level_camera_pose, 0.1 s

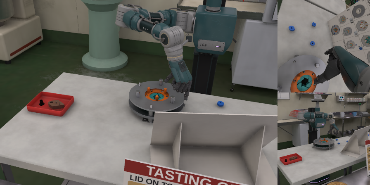R 166 574 964, -22 94 25, 66 33 -67, 68, tips 15 -11 123, 15 102 125, 6 44 74, -10 40 66, -21 39 60. Base. Camera 718, 1 52 85, 100 -2 0
R542643491478594525566533433068t500500500i500500500m500500500r500500500l500500500 B500500500

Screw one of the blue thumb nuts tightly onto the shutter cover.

R545641490478595522569531435049t500516501i500489500m500500501
